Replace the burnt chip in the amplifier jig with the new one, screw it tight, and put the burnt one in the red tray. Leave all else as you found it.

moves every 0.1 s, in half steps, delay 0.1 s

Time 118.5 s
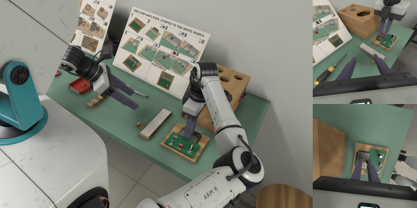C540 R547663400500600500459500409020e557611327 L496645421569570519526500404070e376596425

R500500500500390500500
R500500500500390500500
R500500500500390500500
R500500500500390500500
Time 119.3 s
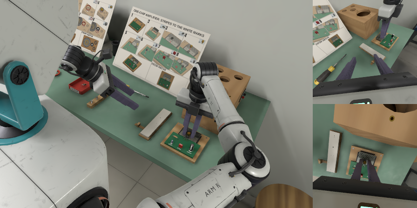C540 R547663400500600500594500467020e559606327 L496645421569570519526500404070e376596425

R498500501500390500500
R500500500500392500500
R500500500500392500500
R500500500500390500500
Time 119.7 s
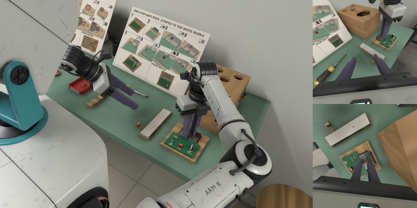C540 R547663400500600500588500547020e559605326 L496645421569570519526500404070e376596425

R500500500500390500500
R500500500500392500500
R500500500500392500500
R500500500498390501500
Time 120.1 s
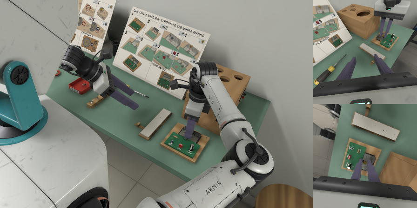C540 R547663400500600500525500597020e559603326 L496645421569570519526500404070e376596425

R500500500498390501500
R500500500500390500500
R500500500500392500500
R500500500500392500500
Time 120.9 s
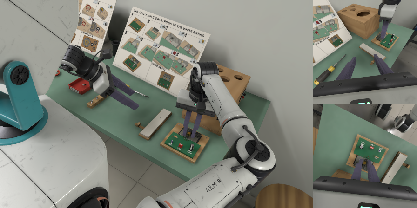C540 R547663400500600500402500521020e560601326 L496645421569570519526500404070e376596425

R500502500500474500500
R500500500500492500500
R500500500
R500500500500500500480
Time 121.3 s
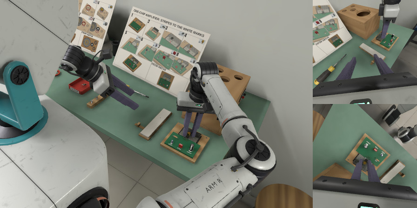C540 R547663400500600500400500503020e560601326 L496645421569570519526500404070e376596425

hold
hold
hold
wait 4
R500500500500528500500
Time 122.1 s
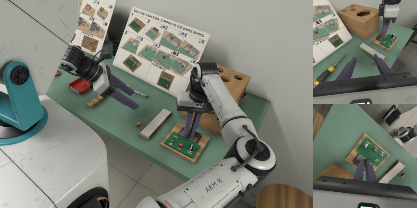C540 R547663400500600500400500503010e560601326 L496645421569570519526500404070e376596425

R500500500500558500500
R500500500500584500500
R500500500500600500500
R500500500500608500500
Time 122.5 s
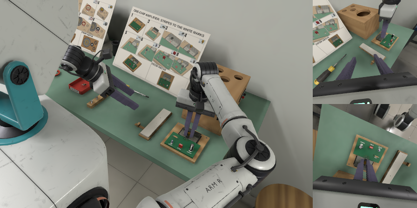C540 R547663400500600500413500549010e559601326 L496645421569570519526500404070e376596425

R500500500500610500500e498512501
R500500500500610500500
R500502500500608500500
R500502500500608500500
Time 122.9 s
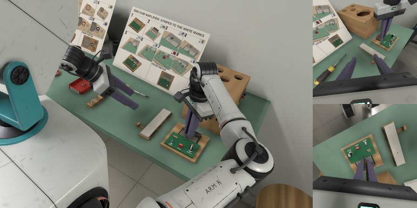C540 R547663400500600500468500595011e559603326 L496645421569570519526500404070e376596425

R500500500500610500500
R502500499500610500500
R502502499500610500500
R500502500500610500500
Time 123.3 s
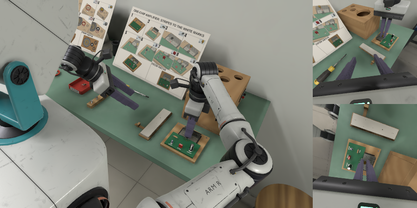C540 R547663400500600500548500588011e559604327 L496645421569570519526500404070e376596425

R500500500500610500500
R500502500500608500500
R500502500500608500500
R500502500500610500500
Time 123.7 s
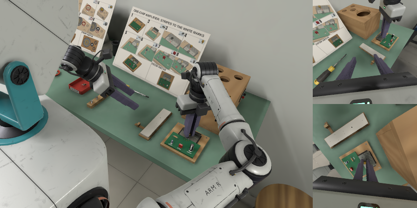C540 R547663400500600500597500524011e559605327 L496645421569570519526500404070e376596425

R500502500500610500500
R500502500500610500500
R500502500500608500500
R500502500500608500500
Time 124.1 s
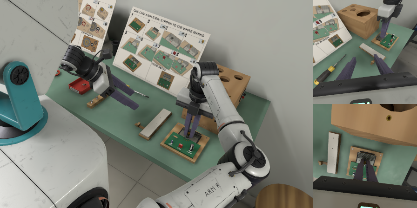C540 R547663400500600500577500437011e558607327 L496645421569570519526500404070e376596425

R500502500500610500500
R498502501500610500500
R498502501500610500500
R500502500500608500500e496514502
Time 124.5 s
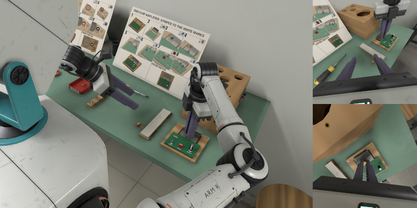C540 R547663400500600500516500401011e558608327 L496645421569570519526500404070e376596425

R500502500500608500500
R500502500500610500500
R500502500500606500500
R500502500500582500500
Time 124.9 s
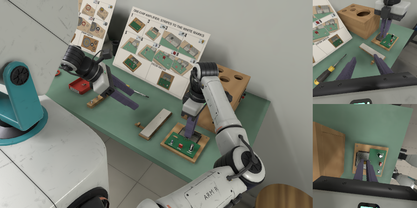C540 R547663400500600500438500422011e558610327 L496645421569570519526500404070e376596425

R500502500500554500515
R500502500500526500509
R500502500500508500500
hold
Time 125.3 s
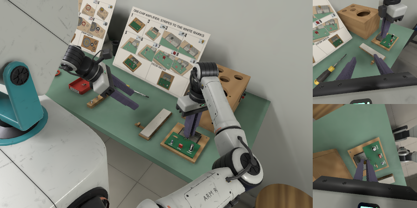C540 R547663400500600500410500456011e557612327 L496645421569570519526500404070e376596425

hold
hold
hold
hold
R500498500500472500500
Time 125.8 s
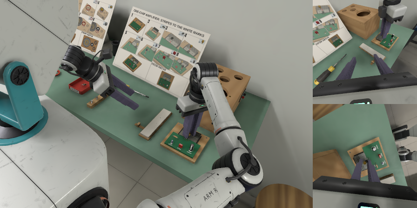C540 R547663400500600500410500456020e557612327 L496645421569570519526500404070e376596425

R500498500500444500500
R500500500500420500500
R500500500500402500500
R500500500500394500500
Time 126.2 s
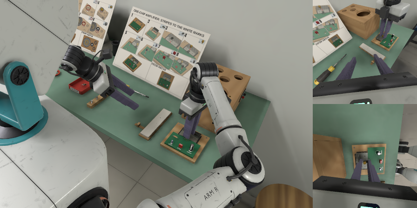C540 R547663400500600500448500415020e558610327 L496645421569570519526500404070e376596425

R501500502500394500500
R500500500500394500500
R498498501500392500500
R500500500500392500500
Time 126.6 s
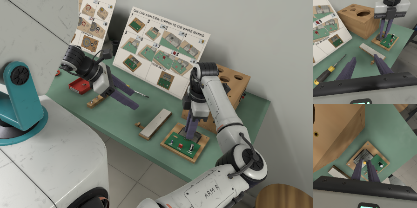C540 R547663400500600500516500401020e558608327 L496645421569570519526500404070e376596425

R500500500500394500500
R500500500500394500500
R500500500500394500500
R500500500501394502500
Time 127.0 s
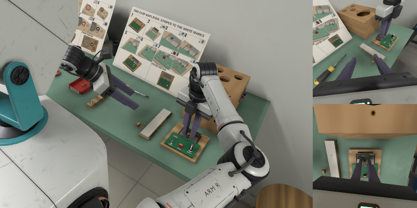C540 R547663400500600500588499452020e559606327 L496645421569570519526500404070e376596425

R500500500501392502500
R502500499500392500500
R500500500500394500500
R500500500500394500500
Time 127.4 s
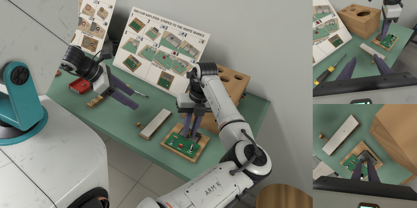C540 R547663400500600500595500531020e559604327 L496645421569570519526500404070e376596425

R500500500500394500500
R500498500500394500500
R500500500500394500500
R500500500500392500500
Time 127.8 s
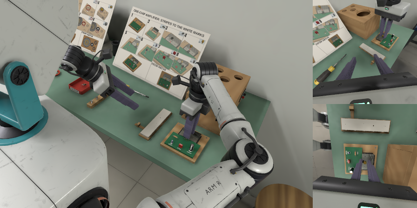C540 R547663400500600500553500585020e559603326 L496645421569570519526500404070e376596425

R500500500500392500500
R500500500500394500500
R500500500500394500500
R500500500500394500500
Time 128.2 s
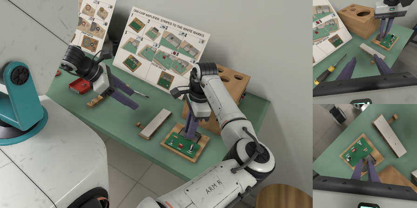C540 R547663400500600500465500594020e560602326 L496645421569570519526500404070e376596425

R500500500500398500500
R500500500500420500500
R500500500500446500500
R500500500500474500500
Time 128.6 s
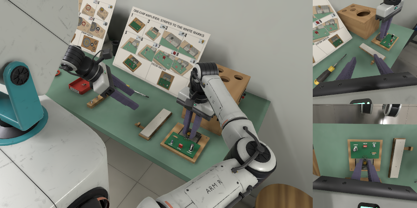C540 R547663400500600500418500557020e560602326 L496645421569570519526500404070e376596425

R500500500500492500500
hold
R500500500500500500480
hold
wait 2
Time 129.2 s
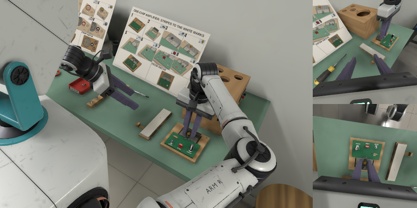C540 R547663400500600501416500554020e560601326 L496645421569570519526500404070e376596425

hold
hold
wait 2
R500500500500528500500
R500500500500558500500
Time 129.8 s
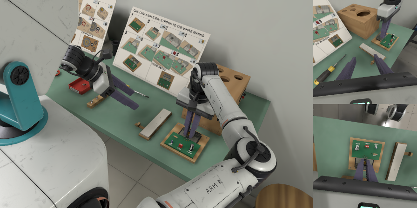C540 R547663400500600501416500554011e560601326 L496645421569570519526500404070e376596425

R500500500498584501500
R500500500498600501500e495512504
R500500500500608500500
R500500500500608500500
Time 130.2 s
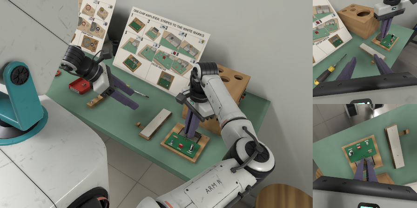C540 R547663400500600500469500595011e559603326 L496645421569570519526500404070e376596425

R500500500500608500500
R500500500500610500500
R500500500500610500500
R500500500500608500500
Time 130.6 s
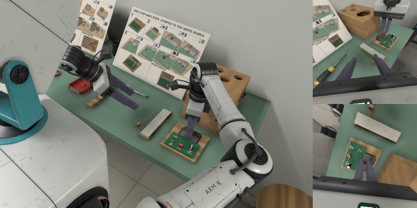C540 R547663400500600500540500592011e559604326 L496645421569570519526500404070e376596425

R500500500500608500500 L500500500
R500500500500610500500
R500500500500610500500
R500500500500610500500
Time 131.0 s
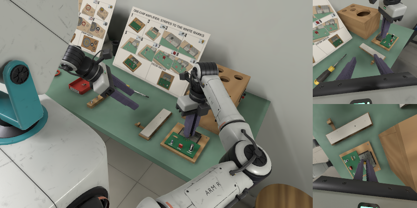C540 R547663400500600500595500533011e559605327 L496645421569570519526500404070e376596425

R500500500500608500500
R499500498500608500500
R499500498500610500500
R500500500500610500500
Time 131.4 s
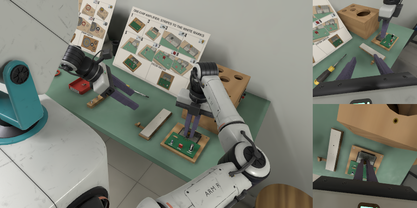C540 R547663400500600500583500444011e559607326 L496645421569570519526500404070e376596425

R500500500500610500500
R500500500500610500500
R500500500500610500500
R500500500500610500500
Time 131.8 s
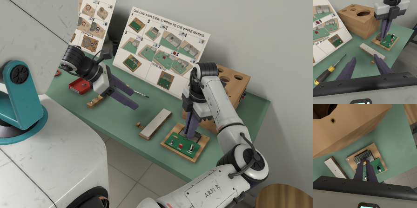C540 R547663400500600500525500403011e558608327 L496645421569570519526500404070e376596425

R500500500498610501500
R500500500498604501500
R500502500500582500500
R500502500500554500500
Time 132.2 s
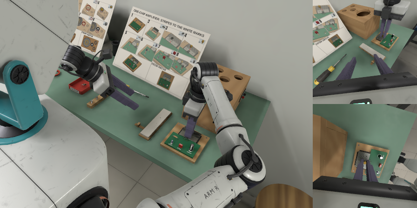C540 R547663400500600500441500419011e558610327 L496645421569570519526500404070e376596425

R500500500500528500500
hold
hold
hold
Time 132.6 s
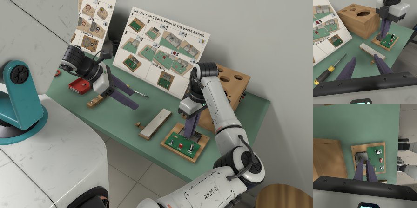C540 R547663400500600500427500431011e558610327 L496645421569570519526500404070e376596425

hold
R500500500500500500519
hold
hold
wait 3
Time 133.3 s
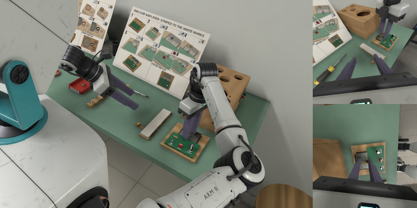C540 R547663400500600500427500432030e558610327 L496645421569570519526500404070e376596425

R500492500
R500476500
R503454496503500501512
R510438489507500501500
R525440477518500500521
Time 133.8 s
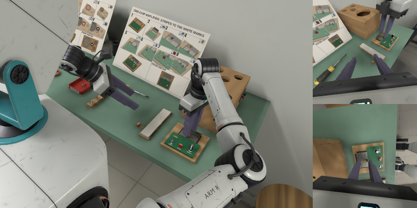C540 R548656400500600502427501431030e559607325 L496645421569570519526500404070e376596425

R541458465529500500500
R549476455534500502519
R553480453536500501500
R553480453536500501508
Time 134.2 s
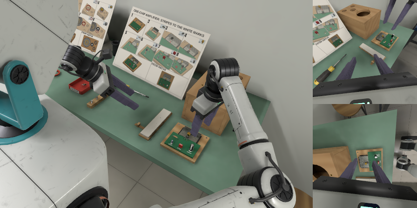C540 R555648393500598520427514433059e568608310 L496645421569569519526500403070e376596425

R550480452536500501500
R550480452537500503508
R551478454537500503500
R548480457533500500505
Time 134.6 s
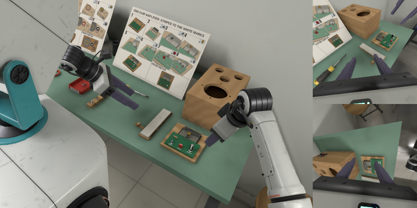C540 R567644382500588547427532440075e574612281 L496645421569569519526500403070e376596425

R538484464527500501500
R526488475518500500500
hold
hold
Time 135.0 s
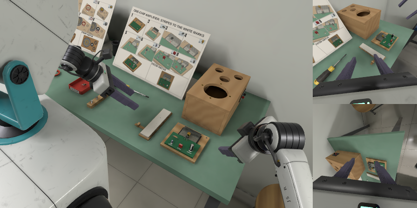C540 R576640374500576565427544448080e571610259 L496645421569569519526500403070e376596425

hold
R500500500
hold
hold
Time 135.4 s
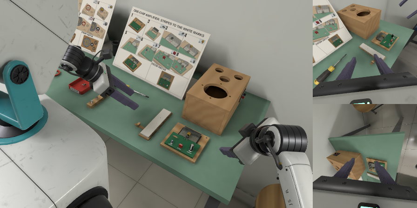C540 R575640374500577564427544448080e571610259 L496645421569570519526500404070e376596425

hold
hold
hold
hold
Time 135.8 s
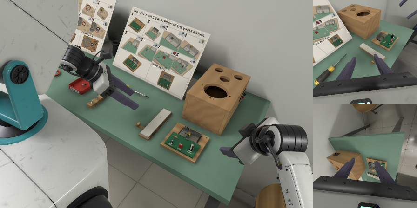C540 R575640374500577564427544448080e571610259 L496645421569570519526500404070e376596425

hold
hold
hold
hold
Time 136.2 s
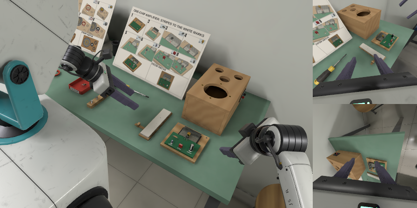C540 R575640374500577564427544448080e571610259 L496645421569570519526500404070e376596425

done
